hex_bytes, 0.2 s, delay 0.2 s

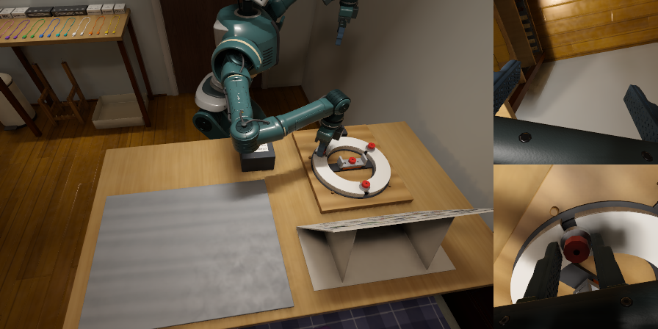R 282 722 695, 0 100 0, 52 0 85, 32. L 395 526 1170, 0 100 0, 27 0 96, 110. Base. Camera 792, 1 76 65, 100 -1 0

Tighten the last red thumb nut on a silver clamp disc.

7FC7F87FD7FF7F75DBB5B800800800800800800000800800800
